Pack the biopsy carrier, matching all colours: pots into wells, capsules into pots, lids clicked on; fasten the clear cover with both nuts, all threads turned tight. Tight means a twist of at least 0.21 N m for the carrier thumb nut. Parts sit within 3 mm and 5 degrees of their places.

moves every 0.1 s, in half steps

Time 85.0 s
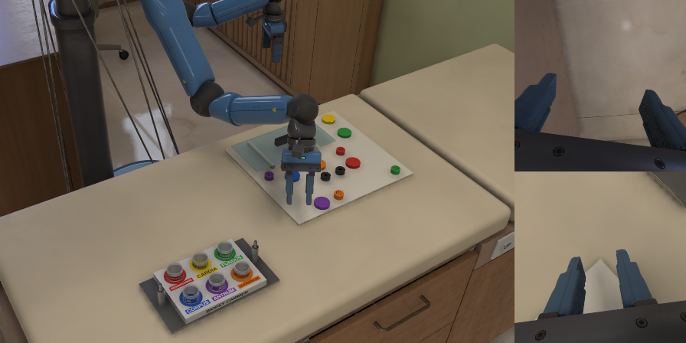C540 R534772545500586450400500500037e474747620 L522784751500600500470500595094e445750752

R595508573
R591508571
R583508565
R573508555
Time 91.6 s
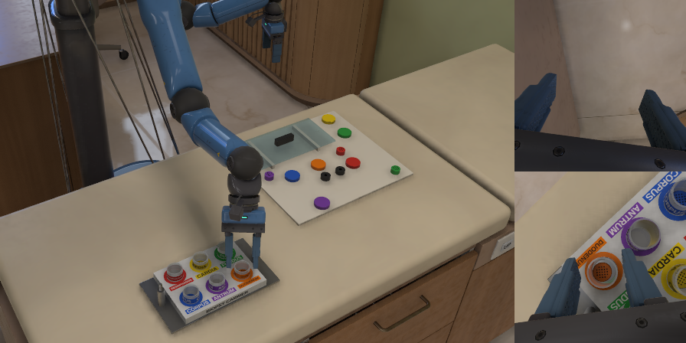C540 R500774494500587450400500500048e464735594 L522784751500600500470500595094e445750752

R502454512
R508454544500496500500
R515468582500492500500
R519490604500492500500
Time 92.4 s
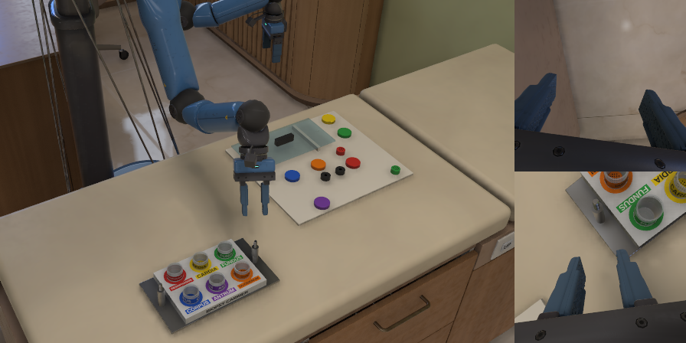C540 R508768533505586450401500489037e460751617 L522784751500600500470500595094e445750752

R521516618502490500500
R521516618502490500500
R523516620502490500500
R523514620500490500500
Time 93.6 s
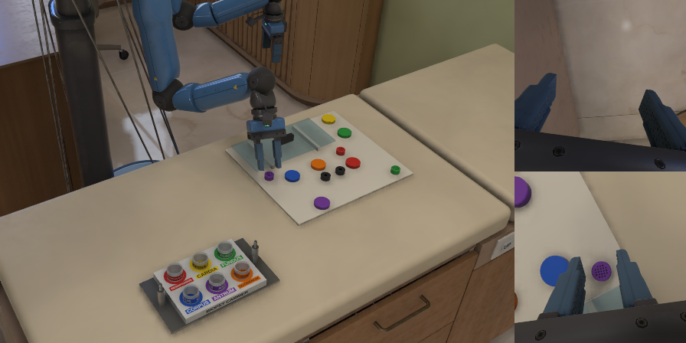C540 R517777585513587452403500474037e444760645 L522784751500600500470500595094e445750752

R500502500
hold
hold
R502516500
R504530500
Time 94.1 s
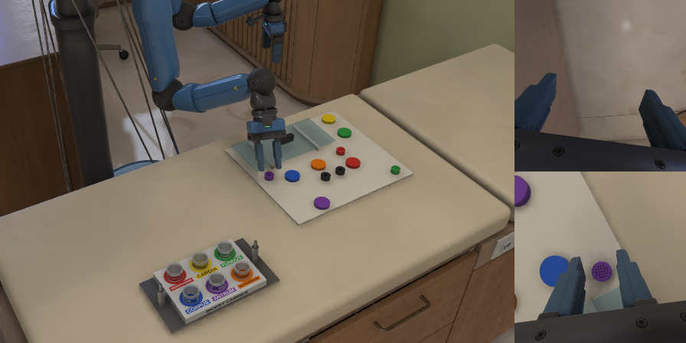C540 R518779585513587452403500474037e444760645 L521784751500600500470500595094e445750752

R502526500
R500516500
hold
hold
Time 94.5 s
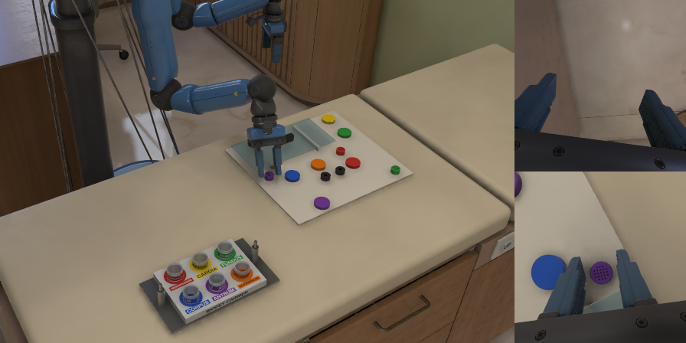C540 R518783585513587452403500474037e443760646 L522784751500600500470500595094e445750752

R500498500500500500486
hold
hold
hold
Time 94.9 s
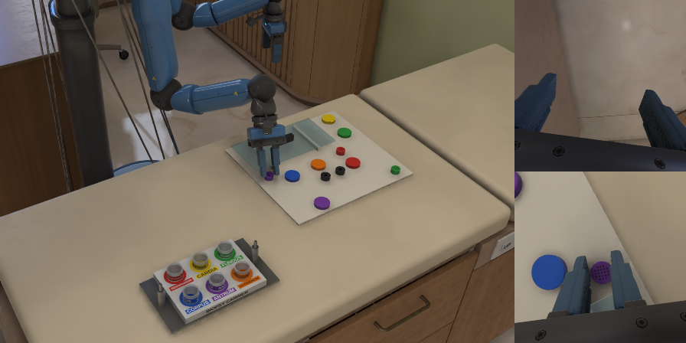C540 R518783585513587452403500474025e443760646 L522784751500600500470500595094e445750752

R500500500
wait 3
R500486482
R498474460500502500500
R495474432500504500500
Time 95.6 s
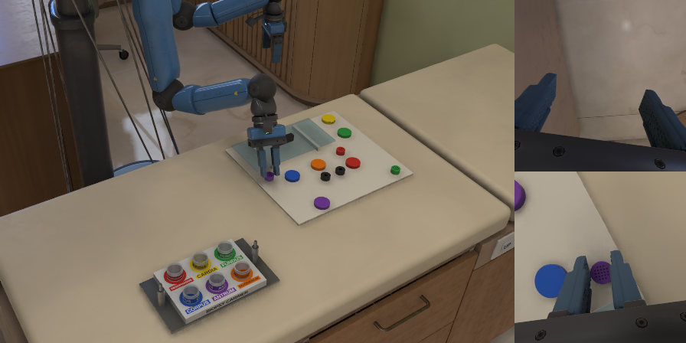C540 R518780580513587452403500475025e445760644 L521784751500600500470500595094e445750752

R493476406500506500500
R489476390500506500500
R485478386500504500500
R479478384498506500500
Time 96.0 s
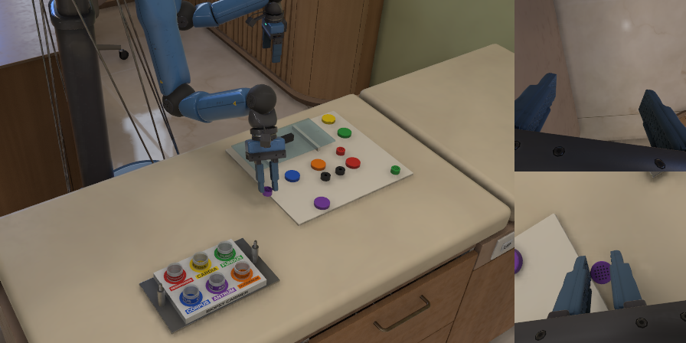C540 R515776557511587452402500479025e454757634 L522784751500600500470500595094e445750752

R475476384498506500500
R471476386498506500500
R467476388498506500500
R465476390500506500500
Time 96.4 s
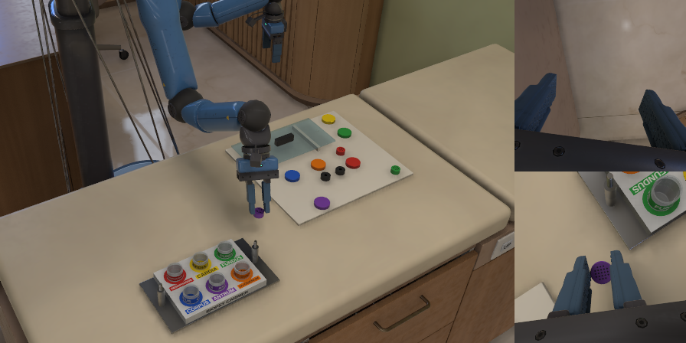C540 R509771532508587451401500483025e459752619 L522784751500600500470500595094e445750752

R461476390500506500500
R455478390498506500500
R451478393498506500500
R447476395500504500500
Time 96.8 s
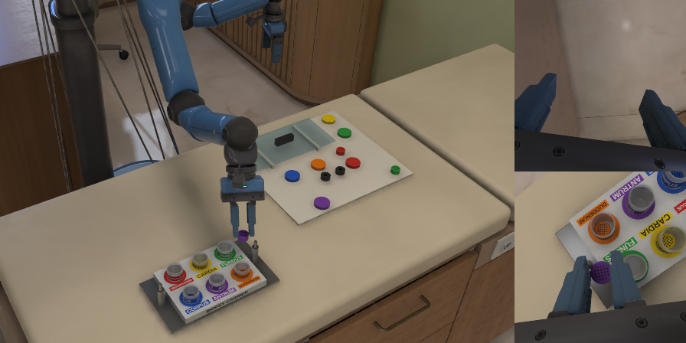C540 R499766507506587451401500488025e461743602 L522784751500600500470500595094e445750752

R447480401500504500500
R451496413498506500500
R457512428
R474526458
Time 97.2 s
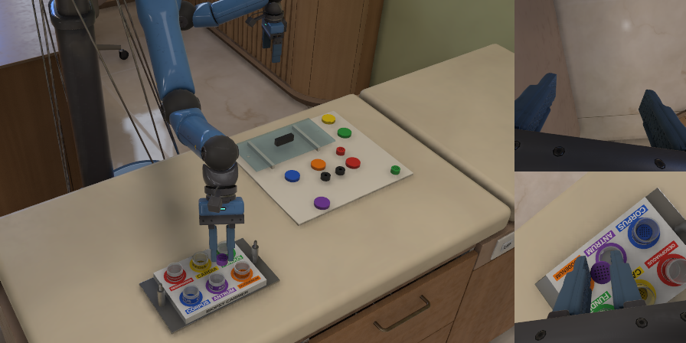C540 R488765487504587451400500491025e458734589 L521784751500600500470500595094e445750752

R490532482
R498526496
R500514502
R500506502500502500500
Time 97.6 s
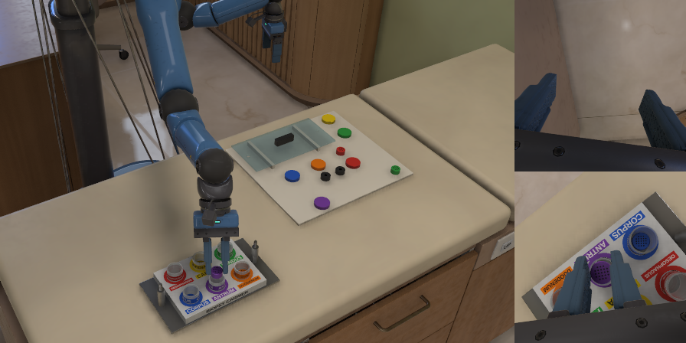C540 R486770485504587450400500491025e457733588 L522784751500600500470500595094e445750752

R502502500
hold
hold
R498504502
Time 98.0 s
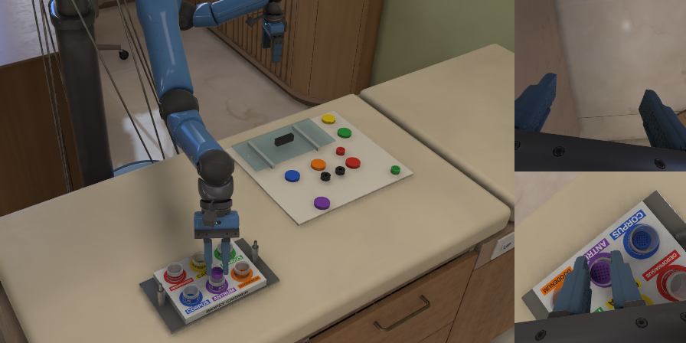C540 R487770485504587450400500492025e458733588 L522784751500600500470500595094e445750752

R498512502
R498518500
R500518500500500500523
R500512500
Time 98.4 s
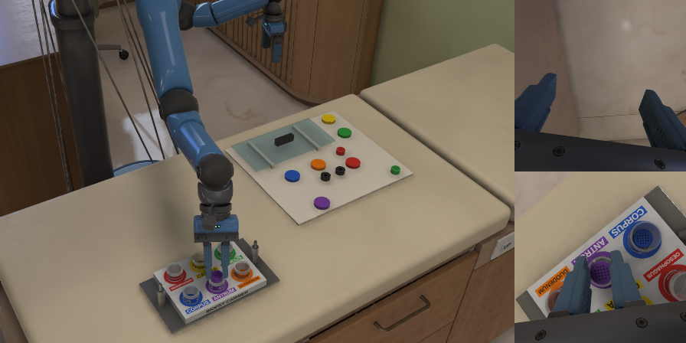C540 R486774485504587450400500492025e457734589 L522784751500600500470500595094e445750752

hold
hold
hold
hold
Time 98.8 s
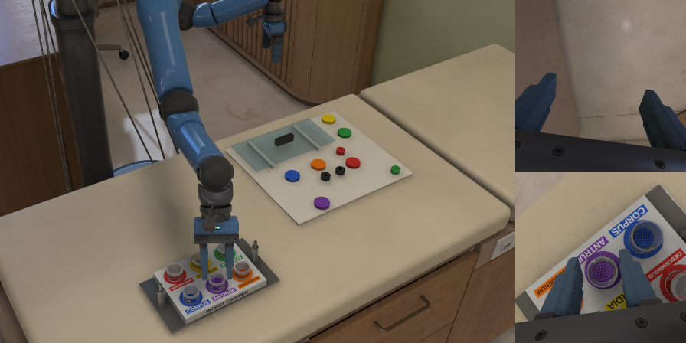C540 R486774485504587450400500492048e457734589 L522784751500600500470500595094e445750752

hold
hold
hold
hold
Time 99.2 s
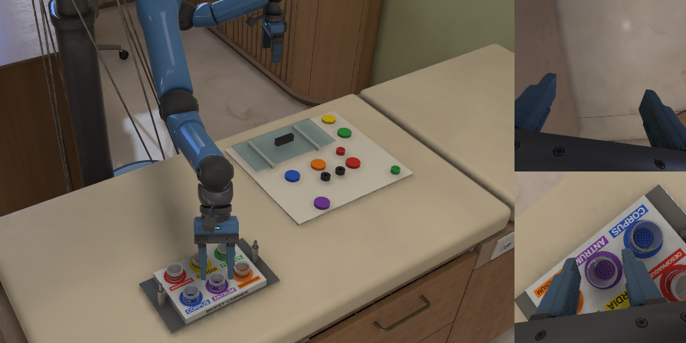C540 R486774485504587450400500492048e457734589 L522784751500600500470500595094e445750752

R502474504500500500489
R506452512
R526454542500496500500
R547468574500494500500
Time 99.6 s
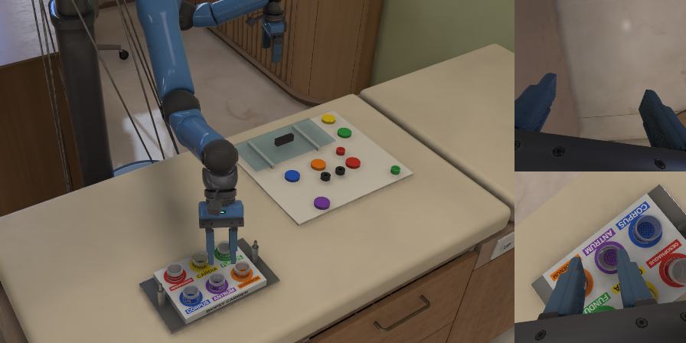C540 R491766492505586450401500490037e458735591 L521784751500600500470500595094e445750752

R561486593500494500500
R567502603500494500500
R569510607502494500500
R567510607502494500500
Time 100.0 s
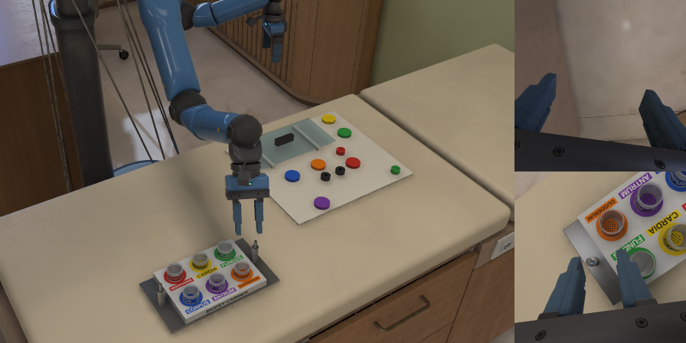C540 R505766514507587450401500485037e462744605 L522784751500600500470500595094e445750752

R567510607500494500500
R567512607500494500500
R569510607502494500500
R569510607502494500500
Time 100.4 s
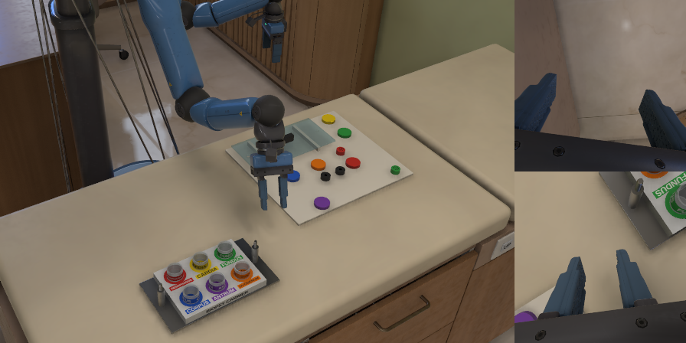C540 R520768538510586451402500481037e464750618 L522784751500600500470500595094e445750752

R567510605500494500500
R567510605500494500500
R567508607502494500500
R567508607502494500500
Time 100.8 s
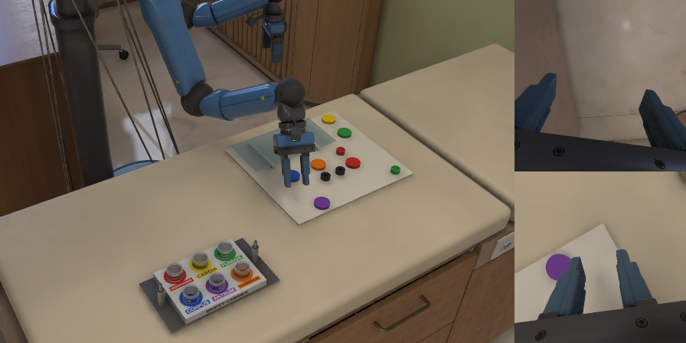C540 R534770559511586451403500477037e467752629 L522784751500600500470500595094e445750752

R567510605500494500500
R567510605500494500500
R567508605502492498500
R567508605502492498500
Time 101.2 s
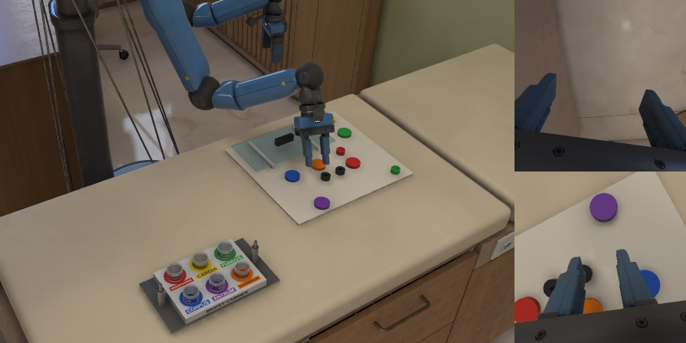C540 R551772586514586452404500471037e471752637 L522784751500600500470500595094e445750752

R567508605500494500500
R567508603500494500500
R559508593502494500500
R551510579502494500500
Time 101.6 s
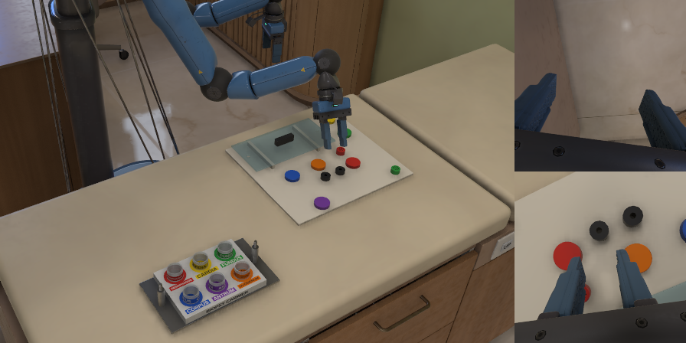C540 R565774608516586452405500467037e479749644 L522784751500600500470500595094e445750752

R537512558
R522514538
R512512518
R504510506
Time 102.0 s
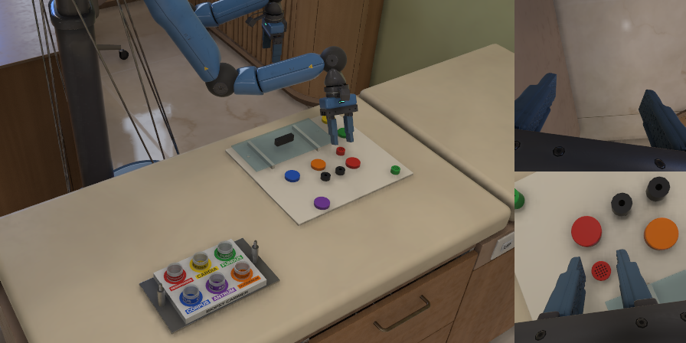C540 R569777615517587453406500467037e483747647 L522784751500600500470500595094e445750752

hold
hold
hold
hold
R502504498
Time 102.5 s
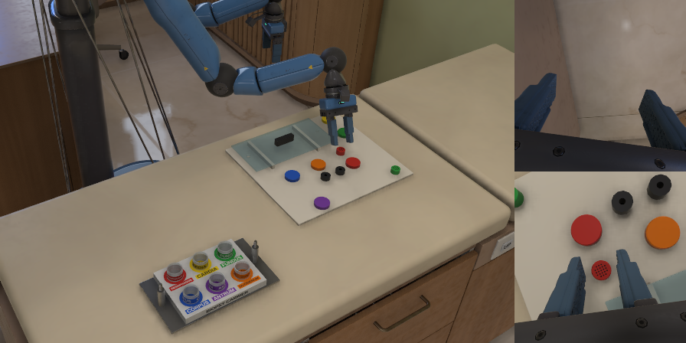C540 R569778615517587453406500466037e482747647 L522784751500600500470500595094e445750752

R504510498
R504518498
R502524500
R500520500
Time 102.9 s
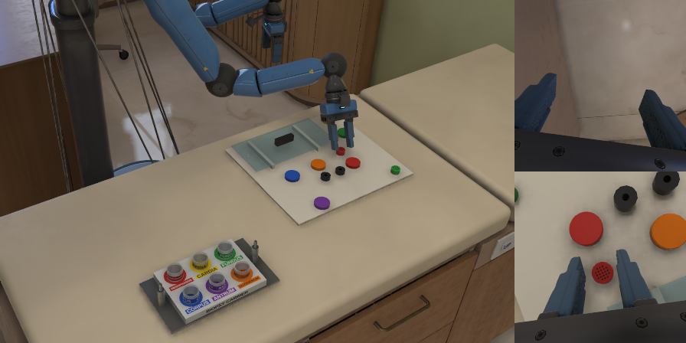C540 R570782615517587453406500467037e482747647 L522784751500600500470500595094e445750752

R500514500
hold
hold
R498500500500498500486
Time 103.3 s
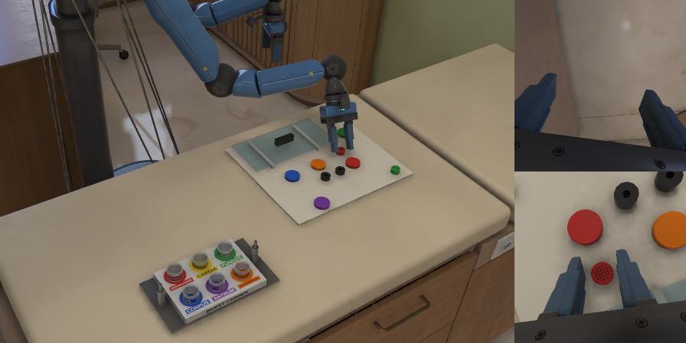C540 R570783615517587453406500466037e482748647 L522784751500600500470500595094e445750752

R498500500
hold
hold
hold
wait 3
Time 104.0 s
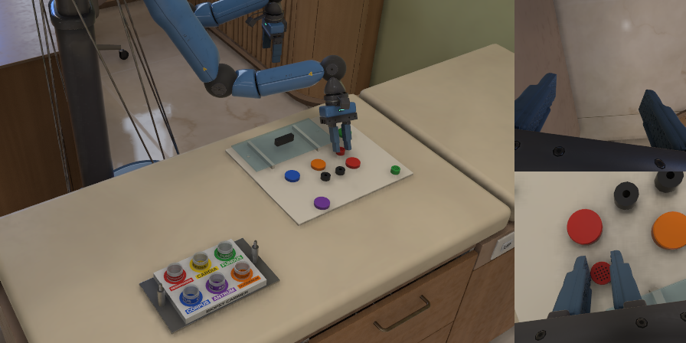C540 R570783615517587453406500466025e482748647 L522784751500600500470500595094e445750752

R492482490500502500500
R480466476
R458470452500506500500
R437482429500508500500
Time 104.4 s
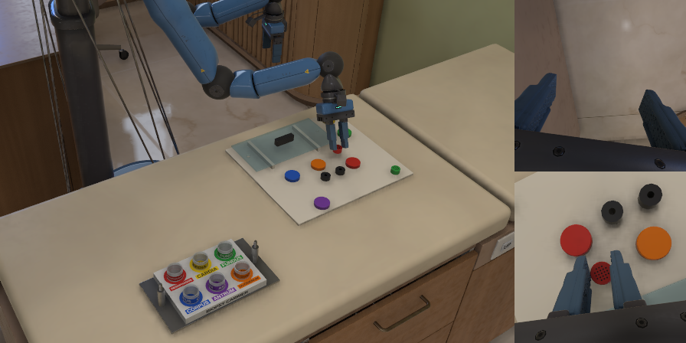C540 R565778609516587453405500468025e479749645 L522784751500600500470500595094e445750752

R425488415500508500500
R421490411500510500500
R421492409500510500500
R421492409498510500500
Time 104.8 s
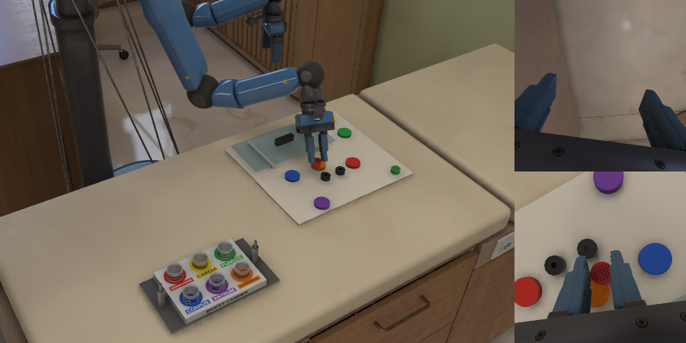C540 R548776590513587452403501475025e469753639 L521784751500600500470500595094e445750752

R421490409498510500500
R421490409500510502500
R421490409500510502500
R421490411498508500500
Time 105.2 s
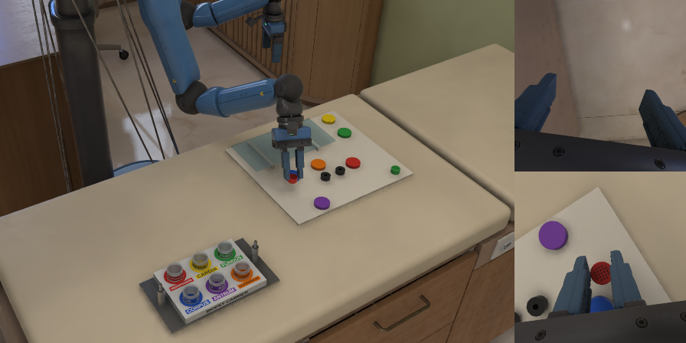C540 R530774569509587451402500482025e462755634 L522784751500600500470500595094e445750752

R423490411498508500500
R423492411500510500500
R421492409500510500500
R421490409500510500500
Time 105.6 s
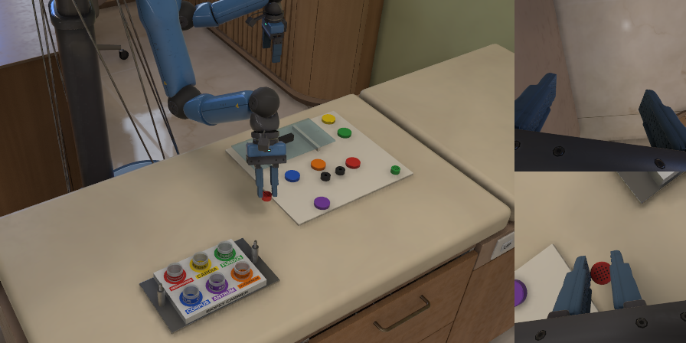C540 R513772549506587451401501488025e457755628 L522784751500600500470500595094e445750752

R421490411498510500500
R421490411498510502500
R421490411500510502500
R421490409500510500500
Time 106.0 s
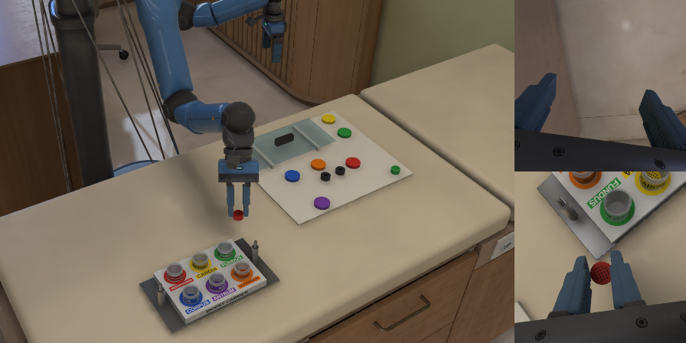C540 R495770529502587450400500496025e455753619 L522784751500600500470500595094e445750752

R421490411498508500500
R421490411498508500500
R423490411500510500500
R423490411500510500500
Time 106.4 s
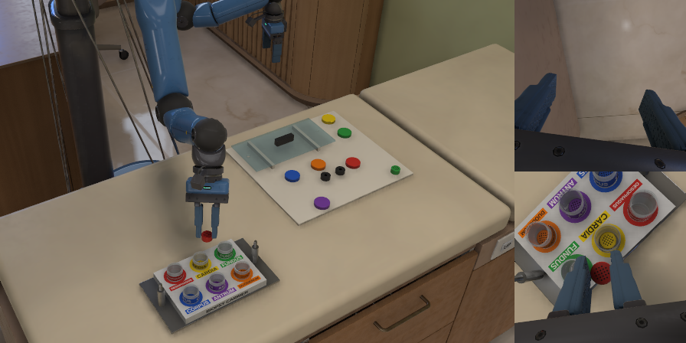C540 R477768508499587450400500503025e452748606 L521784751500600500470500595094e445750752

R429494421498508500500
R439498433498508500500
R457504452
R476510470500502502500
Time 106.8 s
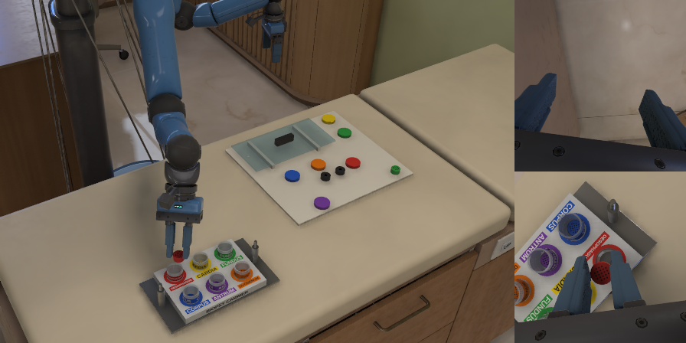C540 R464768493496587450400501508025e448742596 L521784751500600500470500595094e445750752

R490512486
R496510496
hold
R500500500
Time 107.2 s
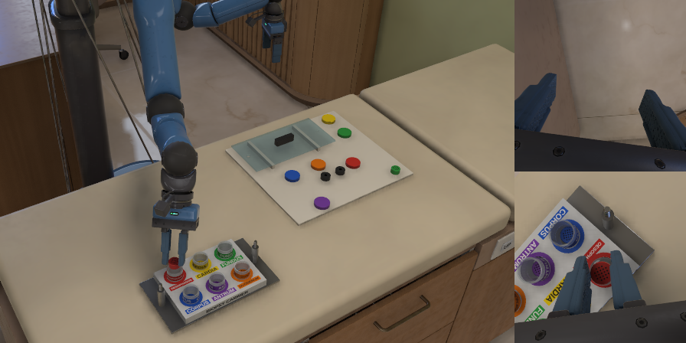C540 R462771491495587450400500509025e448741595 L522784751500600500470500595094e445750752

hold
hold
R500506500
R500514500
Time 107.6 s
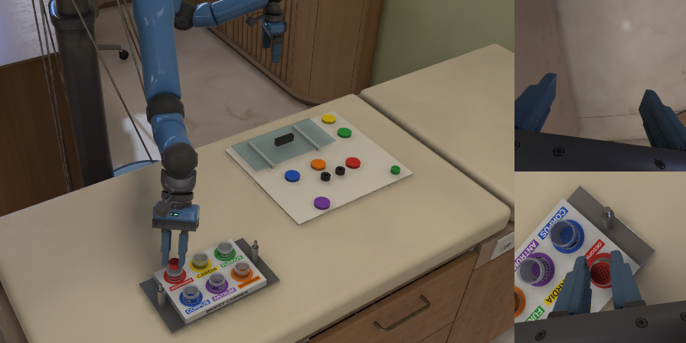C540 R462771491495587450400500509025e448741595 L522784751500600500470500595094e445750752

R500520502
R500520500500500498523
R500512500
hold
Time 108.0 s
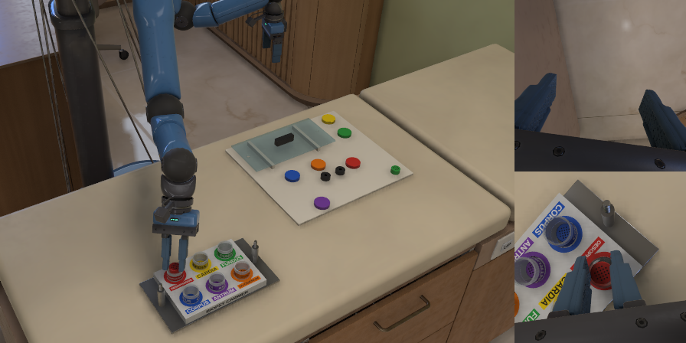C540 R462775491496587450400501509025e448742596 L521784751500600500470500595094e445750752

hold
hold
hold
hold
hold
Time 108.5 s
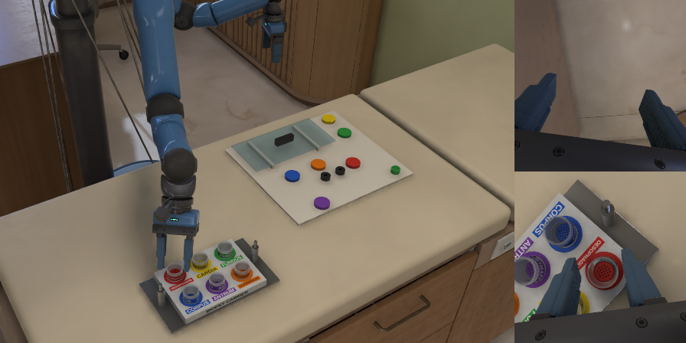C540 R462775491496587450400501509048e448742596 L522784751500600500470500595094e445750752

hold
hold
hold
hold
R512486510500498500489
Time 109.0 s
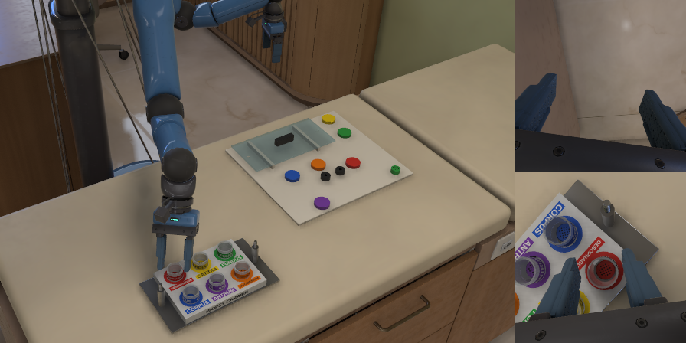C540 R462775491496587450400501509048e448742596 L522784751500600500470500595094e445750752

R530476522500496500500
R556482541500492502500
R579494557500488502500
R591500565500486500500
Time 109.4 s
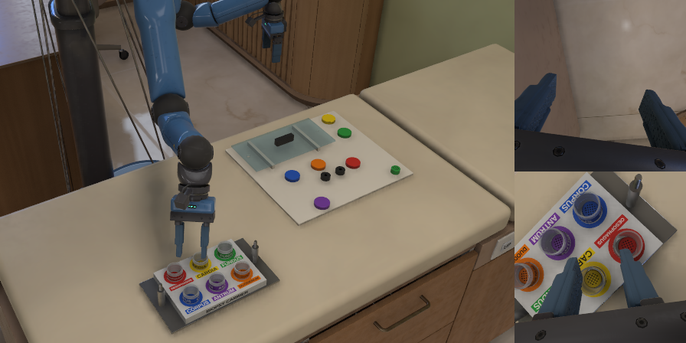C540 R474771500498587450400500503037e451745601 L521784751500600500470500595094e445750752

R597502569500486498500
R597502569500484500500
R597502569500484500500
R597502569500486498500
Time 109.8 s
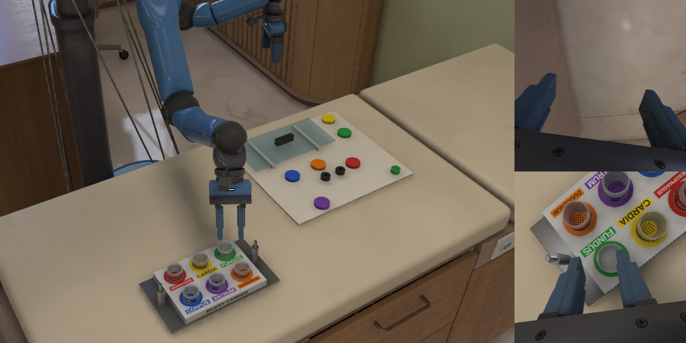C540 R496772515504586450400500491037e457749610 L522784751500600500470500595094e445750752

R597502569502486500500
R597502569502484500500
R597502569500484500500
R597502571500484500500
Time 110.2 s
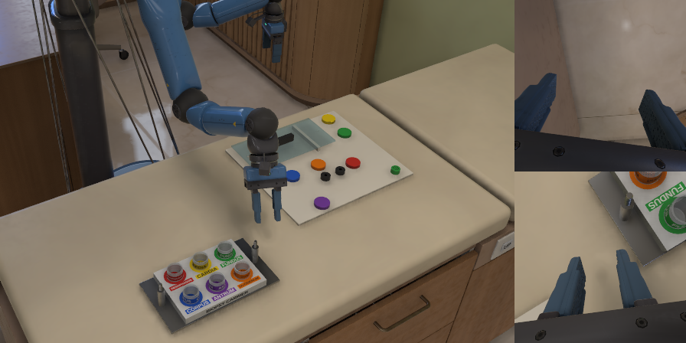C540 R518772531510587451402499479037e463750617 L522784751500600500470500595094e445750752

R597502571500484498500
R597502569500484498500
R597502569502484500500
R597502569502484500500
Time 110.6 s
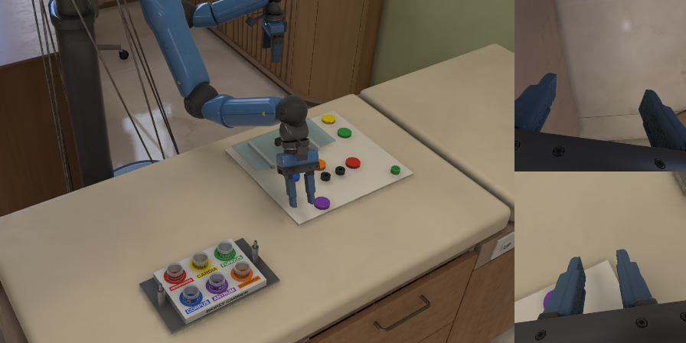C540 R539773547516587453405500468037e471748621 L521784751500600500470500595094e445750752

R595502571500484500500
R597500571500486498500
R597502571500486498500
R597502569500484500500
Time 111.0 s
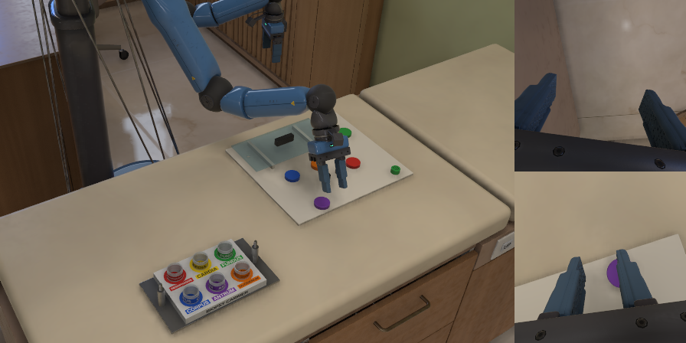C540 R561773562521586454410500457037e481745625 L522784751500600500470500595094e445750752

R595502569500484500500
R595500571502484498500
R595500571502484500500
R597500571500484500500
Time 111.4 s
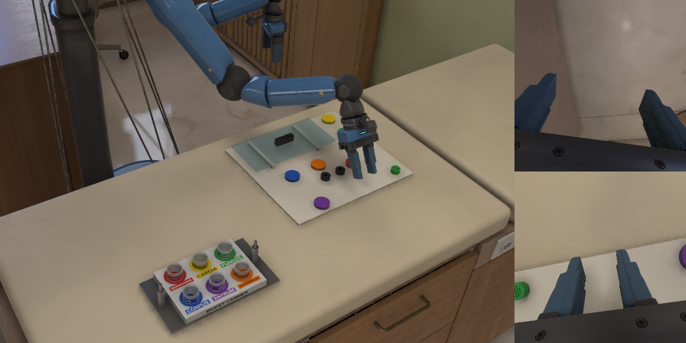C540 R583774578526587458415500447037e493737629 L522784751500600500470500595094e445750752

R595502569500484498500
R585502563500486498500
R573504553500488500500
R552508539500492500500
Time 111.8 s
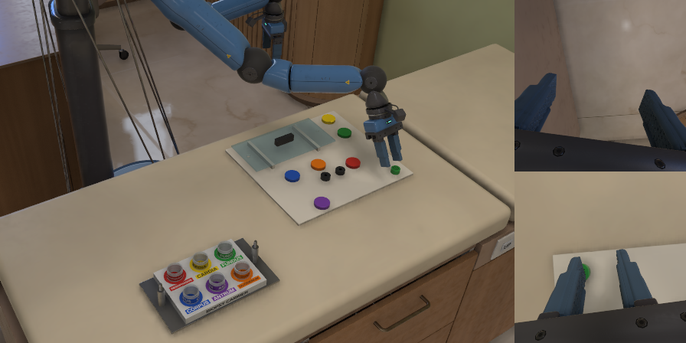C540 R602775592531587461422499438037e506725633 L522784751500600500470500595094e445750752

R532510526500494498500
R516510510
R506508502
R500504500
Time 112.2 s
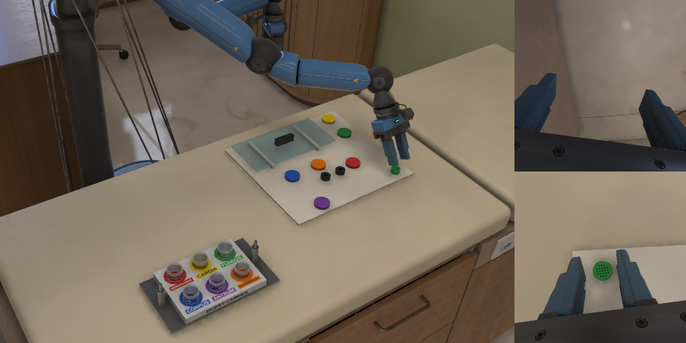C540 R607777596532586461423500436037e510720634 L522784751500600500470500595094e445750752

hold
R500500500
hold
hold
R500514500
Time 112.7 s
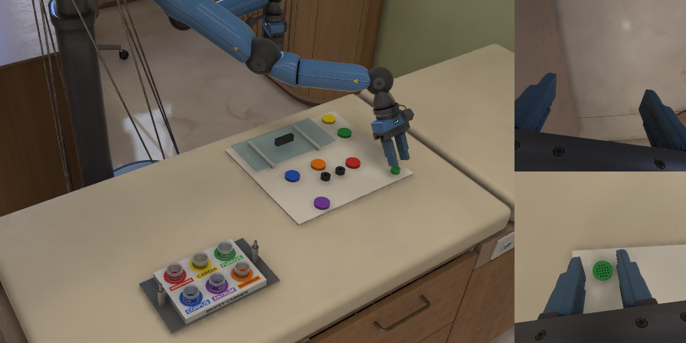C540 R607778596532586461423500436037e510720634 L522784751500600500470500595094e445750752

R502530498
R502528498
R500516500
hold
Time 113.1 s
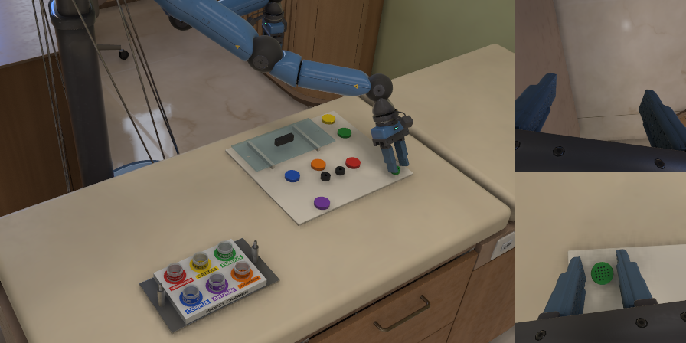C540 R607783596532586461423500436037e511718634 L522784751500600500470500595094e445750752

hold
R500498500500500500486
hold
hold
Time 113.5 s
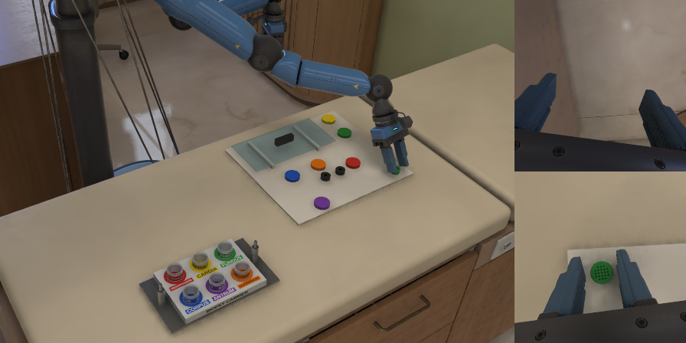C540 R607783596532586461423500436037e511718634 L521784751500600500470500595094e445750752

hold
hold
hold
hold
hold
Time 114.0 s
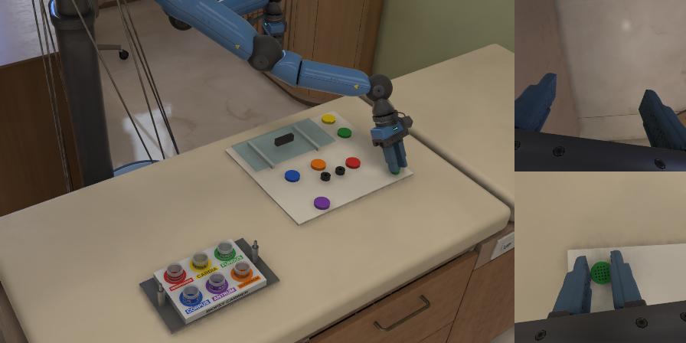C540 R607783596532586461423500436025e511718634 L522784751500600500470500595094e445750752

R486488488500502500500
R466476474500504500500
R440478455500508500500
R417484439500510500500
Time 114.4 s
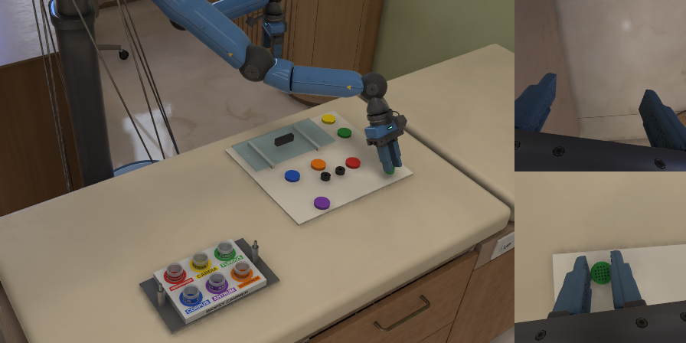C540 R600780590531586460421500439025e504727633 L522784751500600500470500595094e445750752

R403488429500512500500
R399490425500514500500
R399490423500514500500
R397490423500514502500
